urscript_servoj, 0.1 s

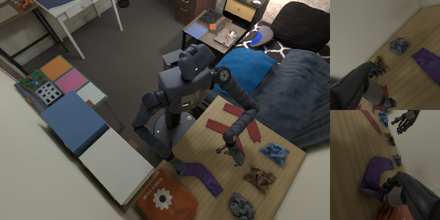R joints -9 25 -6 128 30 -70 -37, 432 -214 46, 31 -20 -93, 62 78 4, 0, tips 16 45 122, 21 59 126, 4 56 125, -13 53 122, -28 55 109. L joints 51 32 -63 115 24 -100 77, 517 118 122, 0 0 -100, -97 -26 0, 80, tips 15 1 125, 21 -94 126, 4 -94 125, -13 -94 122, -28 -94 107. Torso joints 720. Base. Camera 553 -333 1310, -41 15 -90, 41 91 -3
servoj([-0.1560, 0.4356, -0.0986, 2.2402, 0.5217, -1.2217, -0.6482]) # right
rq_move(255) # right
set_thumb([0.016, 0.045, 0.122]) # right
set_index([0.021, 0.059, 0.126]) # right
set_middle([0.004, 0.056, 0.125]) # right
set_ring([-0.013, 0.053, 0.122]) # right
set_little([-0.028, 0.055, 0.109]) # right
servoj([0.8822, 0.5609, -1.1052, 2.0105, 0.4112, -1.7490, 1.3518]) # left
rq_move(42) # left
set_thumb([0.015, 0.001, 0.125]) # left
set_index([0.021, -0.094, 0.126]) # left
set_middle([0.004, -0.094, 0.125]) # left
set_ring([-0.013, -0.094, 0.122]) # left
set_little([-0.028, -0.094, 0.107]) # left
set_torso([0.720])
set_base([0.000, 0.000, 0.0000])

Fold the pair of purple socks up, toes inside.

servoj([-0.0443, 0.4092, -0.1577, 2.2302, 0.4854, -1.3691, -0.5921]) # right
set_thumb([0.016, 0.054, 0.119]) # right
set_index([0.021, 0.050, 0.123]) # right
set_middle([0.004, 0.053, 0.124]) # right
servoj([0.8807, 0.5609, -1.1063, 2.0091, 0.4100, -1.7467, 1.3523]) # left
rq_move(43) # left
set_index([0.021, -0.093, 0.126]) # left
set_middle([0.004, -0.093, 0.125]) # left
set_little([-0.028, -0.096, 0.107]) # left
set_base([0.000, 0.000, 0.0003])
